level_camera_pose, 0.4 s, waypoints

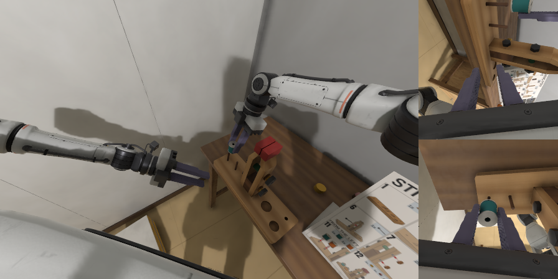R 99 441 375, -24 97 -8, 32 0 -95, 35. L -21 460 238, 90 44 -4, 44 -86 25, 33. Base. Head 15 47. Camera 561, 0 73 68, 100 0 0
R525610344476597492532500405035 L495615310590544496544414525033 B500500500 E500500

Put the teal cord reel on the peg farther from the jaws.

R522611343476597492531500405025
